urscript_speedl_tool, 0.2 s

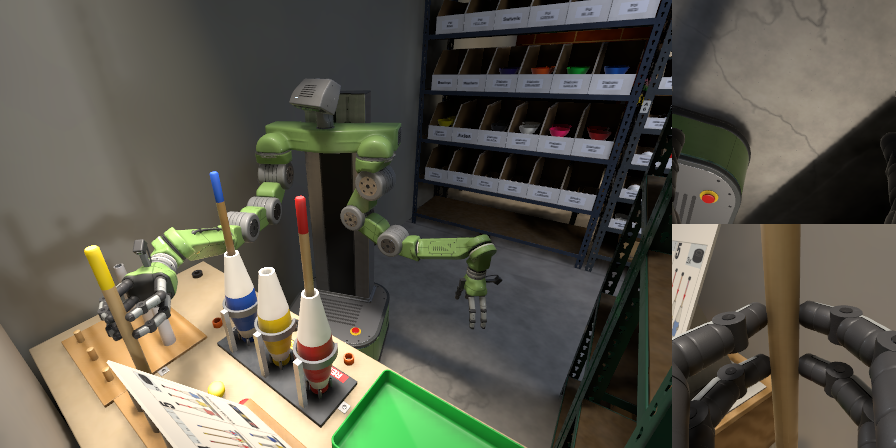R -369 386 423, 11 0 -99, -99 0 -11, 15, tips 18 -16 146, 18 15 146, -18 16 146, -18 -15 146. L 432 828 917, 0 100 0, 1 0 -100, 126, tips 18 74 147, 18 -74 147, -18 -74 147, -18 74 147. Base. Camera 1341, -2 45 89, 100 5 0

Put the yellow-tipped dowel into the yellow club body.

speedl(in_tool([0.135, -0.001, -0.002, 0.00, 0.02, 0.04]), a=5) # right
rq_move(255) # right
set_thumb([0.000, 0.014, -0.008]) # right
set_index([0.000, -0.021, -0.014]) # right
set_middle([0.000, -0.023, -0.010]) # right
set_ring([0.000, 0.024, -0.013]) # right
speedl(in_tool([0.000, 0.000, 0.000, 0.00, 0.00, 0.00]), a=5) # left
rq_move(0) # left
set_thumb([0.000, 0.000, 0.000]) # left
set_index([0.000, 0.000, 0.000]) # left
set_middle([0.000, 0.000, 0.000]) # left
set_ring([0.000, 0.000, 0.000]) # left
set_base([0.000, 0.000, 0.00])
